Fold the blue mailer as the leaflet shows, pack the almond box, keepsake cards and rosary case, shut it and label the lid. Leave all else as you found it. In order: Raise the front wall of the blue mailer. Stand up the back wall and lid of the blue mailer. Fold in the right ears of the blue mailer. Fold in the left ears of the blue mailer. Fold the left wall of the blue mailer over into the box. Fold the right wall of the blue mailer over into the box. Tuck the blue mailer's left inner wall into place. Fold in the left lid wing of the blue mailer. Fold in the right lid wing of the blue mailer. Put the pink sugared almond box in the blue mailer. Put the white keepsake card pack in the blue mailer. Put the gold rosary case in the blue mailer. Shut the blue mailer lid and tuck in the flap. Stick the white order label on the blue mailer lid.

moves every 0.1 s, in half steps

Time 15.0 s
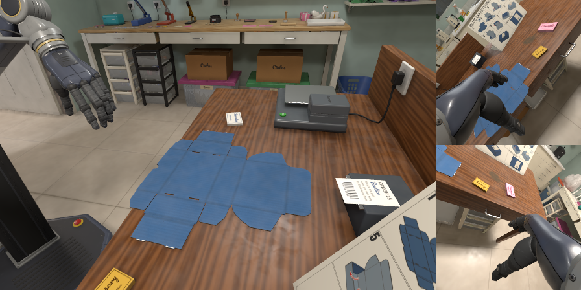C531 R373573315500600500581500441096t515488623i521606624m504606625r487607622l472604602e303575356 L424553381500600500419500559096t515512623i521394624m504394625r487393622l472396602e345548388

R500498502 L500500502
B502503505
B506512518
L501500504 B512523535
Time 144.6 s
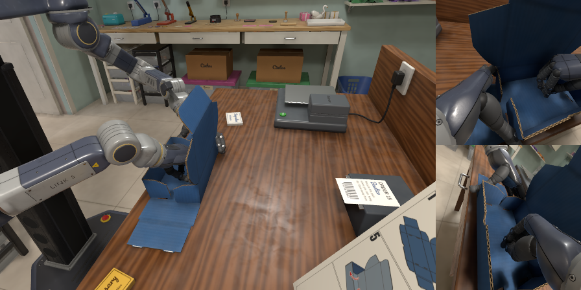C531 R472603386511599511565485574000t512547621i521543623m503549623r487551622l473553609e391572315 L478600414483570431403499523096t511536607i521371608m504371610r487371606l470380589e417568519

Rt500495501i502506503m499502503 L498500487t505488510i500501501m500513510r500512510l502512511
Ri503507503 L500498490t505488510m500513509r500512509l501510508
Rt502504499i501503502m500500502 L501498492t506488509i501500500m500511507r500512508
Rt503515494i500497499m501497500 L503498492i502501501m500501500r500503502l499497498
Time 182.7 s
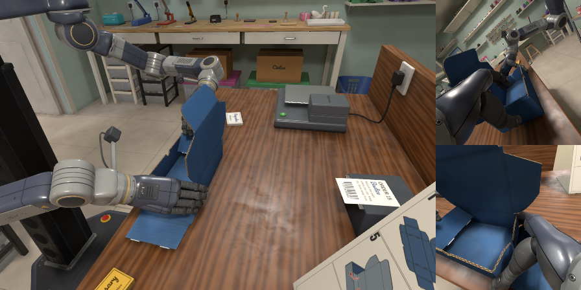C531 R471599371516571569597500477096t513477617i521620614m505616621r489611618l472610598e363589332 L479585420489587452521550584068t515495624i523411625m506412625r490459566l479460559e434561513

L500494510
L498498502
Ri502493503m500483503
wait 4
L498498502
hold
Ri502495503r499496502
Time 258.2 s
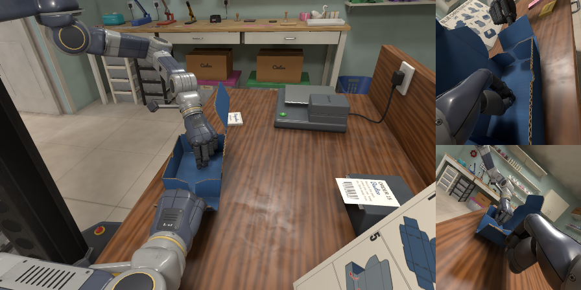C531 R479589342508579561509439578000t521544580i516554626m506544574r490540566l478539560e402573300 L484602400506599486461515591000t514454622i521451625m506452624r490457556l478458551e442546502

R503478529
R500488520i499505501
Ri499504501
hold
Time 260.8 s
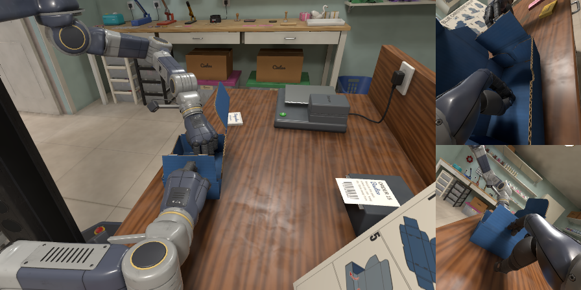C531 R480589355508574566509433574086t516495625i521600626m505593626r490540566l478539560e403577304 L484602400506599486461516591000t514454622i521450625m506452624r490457556l478458551e442546503

Rt499492498i504508497m501513499 Lt504477487i499513494m498511493
Rt500497499i503506498 Lt504478487
R498500502500498500500t500504501i501498500m500495500 Lm497510494
R483496505498496502500t500511501i500488501m500488500 Li494509496
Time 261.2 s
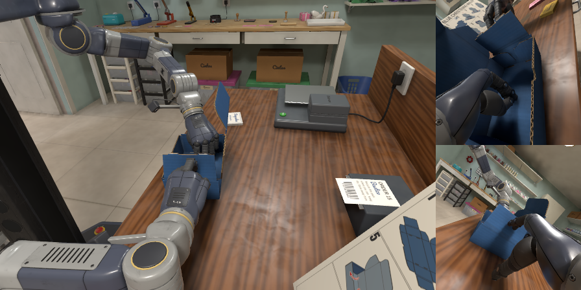C531 R480589355508574567508433574096t515489624i524605625m506603625r490540566l479539560e403577304 L484602400507599485461516591000t517454622i526453624m508452624r490457556l478458551e442546503

R472492511494494501500t500515501i499487501m500488500e489498492 Lt502477488
R481490517492494501500t500512500i500488500m500488500 Li494509495
R494488519492498501500t500511500i500490500m500488500 Li495510495m497510494
R502488523492500501500t500506500i500495500m500494500 Lt503476488i496512494m497511494
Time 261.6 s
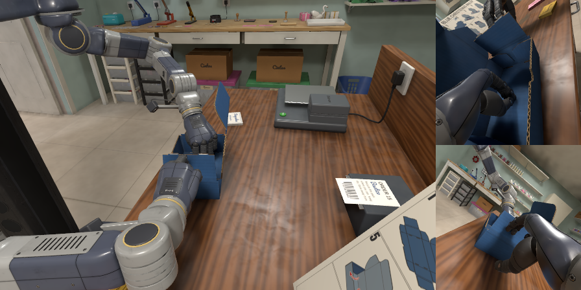C531 R476587358505578563506437578065t515506625i524587626m506586625r490540566l479539560e402576303 L483602400506599485461516591000t516454622i523451625m508452624r490457556l478458551e442546503

R502488523492500501500t500509500i500497500m500497500r500500499l500500499
R502492523494500501500t501520498i499492500m500492499r500500497l501500498
R502498521494500501500t502530494i499486498m500486497l501500497 Lm499511493
R502500521492500501500t502526494i499485498m500485497r500500497 Li498513494
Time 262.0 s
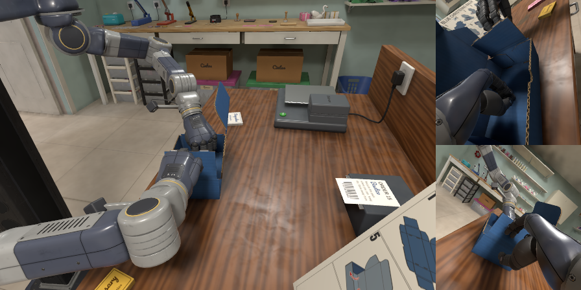C531 R477585363505581558507442581033t516528623i523575625m506576624r490540564l479539558e403576303 L483602400506599485461516591000t514453622i522451625m506453624r490457556l478458551e442546503

R502500521492500501500t499486501i501505500m500505501r500500502l500500502
R503504519492500501500t498476504m500512503r500500502l500500502
R503504519494500501500i501511501m500513502r500500502
R502506521494500501500i501508501m500507501r500500501l500500501
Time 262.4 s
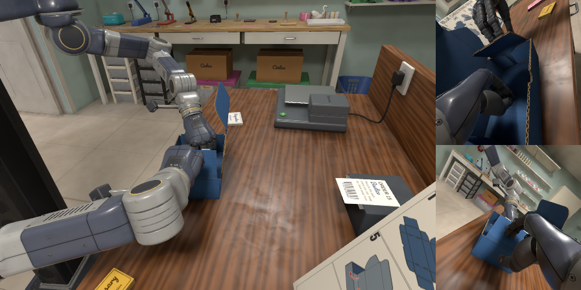C531 R477585367504585553507447584048t515515624i523577625m506579625r490540565l479539559e405575303 L483602400505599485461516591000t514453622i521452624m505453623r490457556l478458551e442546503

R502508521492500499500i501506501
R501508518492500501500i500505500
R501508516492500501500m501502501e507492495
R501510516492500501500i500501500
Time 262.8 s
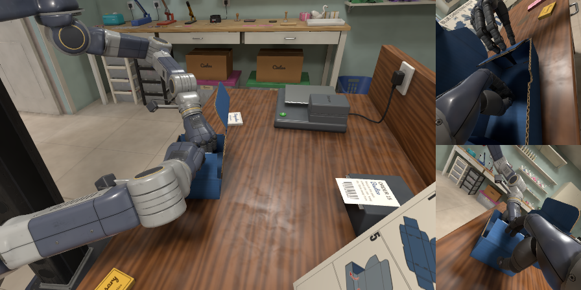C531 R477586370504588548507452587055t515513624i524583625m506582625r490540566l478539560e407574303 L483602400505599485461516591000t514453622i521452624m505453623r490457556l478458551e442546503

R501512514492500501500i500498500m501501501
R501512514492500501500i500497500
R502512511492500501500m500500501
Rm499499500
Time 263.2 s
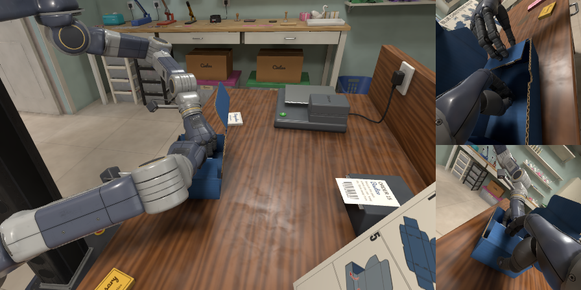C531 R477589373504590543507457590054t515513624i524581625m507583626r490540566l478539560e408573303 L483602400505599485461516591000t514453622i521452625m505453623r490457556l478458551e442546503

R502504502
hold
Rm500499500
R502502500498500500500t500504500i500496500m500495500
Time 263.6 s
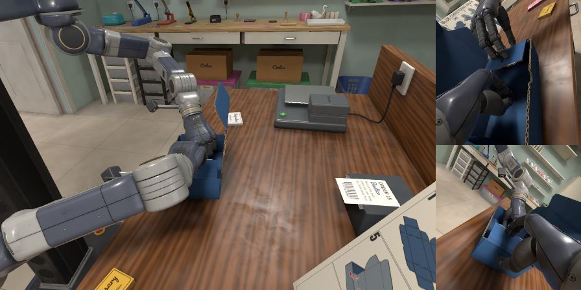C531 R477589373504591542507458590053t515513624i524581625m506582626r490540566l478539560e408573303 L483602400505599485461516591000t514453622i521452625m505453623r490457556l478458551e442546503

R502504502490500500500t500505500i500495500
R501510506479500502500i500495500m500494499
R503520507475500504500t500504500i500495500m500494499
R501524504475500502500t500503500i500495500
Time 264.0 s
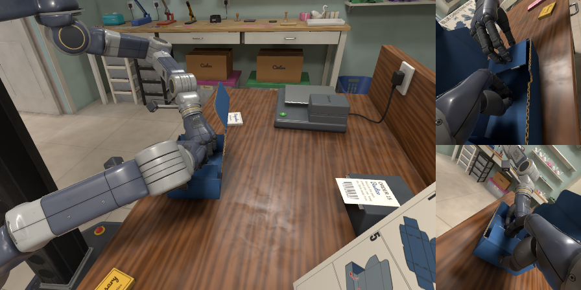C531 R478591374502595530507469595044t515517624i524575625m507577625r490540566l478539560e412570302 L483602400505599485461516591000t514453622i521451625m505453624r490457556l478458551e442546503

R502520500475500502500t500503500i500498500m500498500
R502514500473500501500t500505500i500498500m500499500r500500499l500501499e524470490
R500512498473500501500t500507499i500497499m500497499r500501498l501501498e524468490
R501510496478500500500i499496499m500496499e523474494
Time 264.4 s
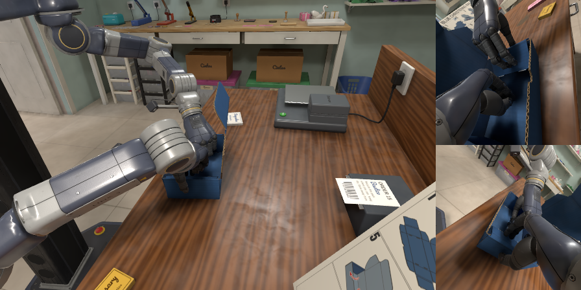C531 R478595373501599511508489599036t515523624i524572625m506574625r490540565l479539559e417564300 L483602400505599485461516591000t514453622i521452625m505453623r490457556l478458551e442546503

R501508496484500501500t500505500i499496500r500500498l500500498
R501508496492500501500t500503500m500498500
R501508494496500501500i500496500m500498500r500500499l500500499
R501506494496500499500t500503499i500495499m500497500
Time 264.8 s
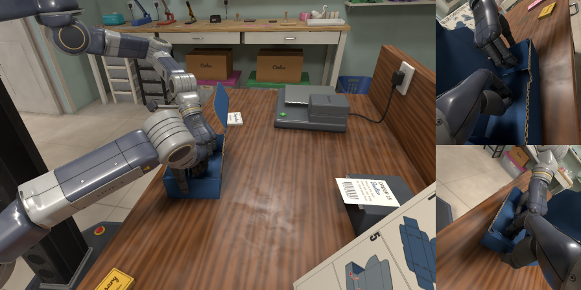C531 R477596372500600503508497600029t515527624i523570625m506571624r490540563l478539557e419562299 L483602400505599485461516591000t514453622i521451625m505453624r490457556l478458551e442546503

R501502494494500499500t500503499m500497500
R501500494i500496500
R501498494t500502500m500498500
hold
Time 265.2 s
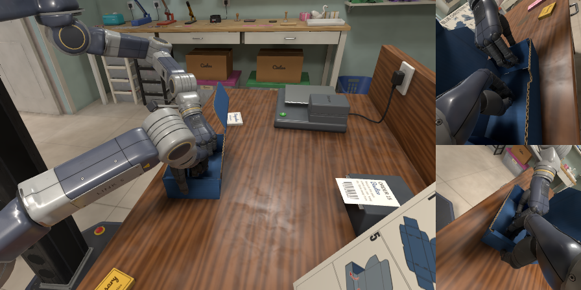C531 R477596371500600500508500600024t515530623i524569626m507569625r490541563l479540557e420561299 L483602400505599485461516591000t514453622i521451625m505453624r490457556l478458551e442546503

Rt500502500i499495499m500497500
R500498498t500502500i499494499
Rm500497499
R500502500m500497499 L500500500500500500500
